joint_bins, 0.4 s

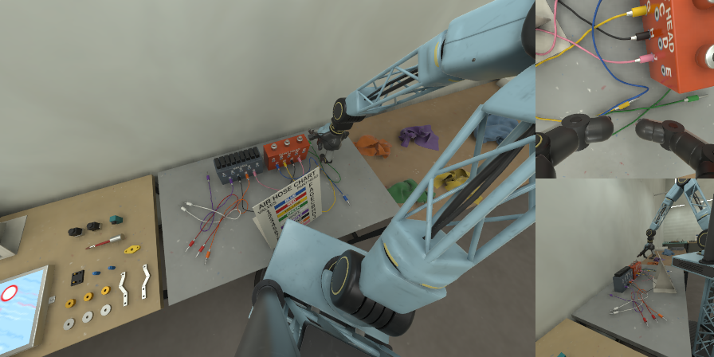R joints 2 25 25 126 -13 27 3, 559 199 171, 6 10 -99, 87 48 10, 22, tips 0 -24 158, 30 122 159, 0 21 160, -30 125 157. Torso joints 585. Camera -2 229 867, 42 19 -89, 40 -92 0

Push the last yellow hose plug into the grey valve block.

100 159 73 104 139 121 213 37 128 128 128 128 129 127 128 128 128 128 128 128 128
